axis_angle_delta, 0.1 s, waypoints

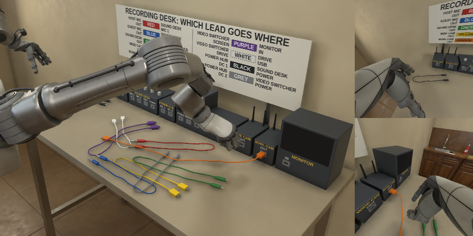R 679 -459 975, 43 3 -90, 10 -100 1, 14, tips 15 29 134, 17 72 135, 6 47 80, -11 44 71. L 501 438 1093, 27 -33 -91, -77 -64 0, 104, tips 9 10 133, 25 -112 135, 6 -113 135, -11 -113 131. Base. Camera -210 -1039 1609, 65 60 -45, 68 -73 0

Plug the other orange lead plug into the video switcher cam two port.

right position: -1.2 0.9 0.2; rotation: 0.44 0.33 0.83 0.9; gripper: 1.3; thumb: 0.0 0.0 0.0; index: 0.0 -0.1 0.0; middle: 0.1 0.0 0.0; ring: 0.0 0.0 -0.1
left position: 0.0 0.0 0.0; rotation: 0.59 -0.02 -0.81 0.6
base: 0.0 0.0 0.0
